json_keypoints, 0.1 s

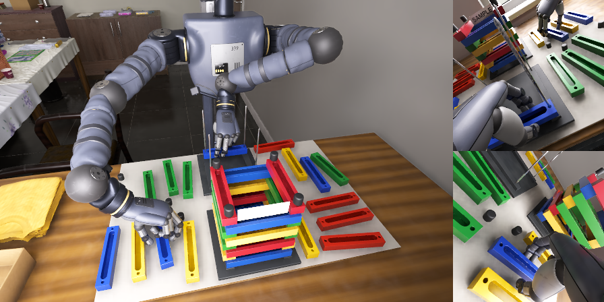R 671 -280 27, 20 4 -98, -16 99 0, 36, tips 15 21 124, 24 72 125, 6 72 126, -10 41 66, -22 39 60. L 385 -90 47, 2 -19 -98, -100 -2 -2, 22, tips 15 -29 124, 24 -66 125, 6 -66 125, -10 -42 56, -22 -42 51. Base. Camera 1057 -193 564, -78 15 -61, 20 98 0
{"right": {"points": [646.9, -284.0, 144.9, 675.8, -307.4, 27.4, 667.1, -251.9, 27.6], "thumb": [15.0, 21.1, 124.0], "index": [23.6, 72.3, 124.8], "middle": [5.9, 72.4, 125.6], "ring": [-10.0, 40.7, 65.9], "little": [-21.6, 38.9, 59.6]}, "left": {"points": [382.8, -66.3, 164.8, 364.1, -89.9, 46.8, 406.5, -89.2, 47.5], "thumb": [15.1, -28.6, 124.0], "index": [23.8, -65.9, 125.3], "middle": [6.1, -66.2, 125.0], "ring": [-9.8, -42.3, 55.8], "little": [-22.1, -41.6, 51.3]}, "base": [0.0, 0.0, 0.000]}

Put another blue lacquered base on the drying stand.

{"right": {"points": [646.8, -283.7, 144.6, 674.4, -299.5, 27.2, 668.1, -259.3, 27.3], "thumb": [15.0, 32.2, 125.0], "index": [23.6, 62.3, 125.8], "middle": [5.9, 59.4, 125.6], "ring": [-10.0, 40.8, 65.6], "little": [-21.6, 39.0, 59.6]}, "left": {"points": [383.6, -66.9, 164.8, 371.4, -89.7, 46.8, 399.3, -89.2, 47.1], "thumb": [16.1, -34.6, 123.0], "index": [23.8, -62.9, 124.3], "middle": [6.1, -63.2, 124.0], "ring": [-9.9, -42.2, 55.8], "little": [-21.7, -41.6, 51.3]}, "base": [-0.2, 0.0, 0.001]}
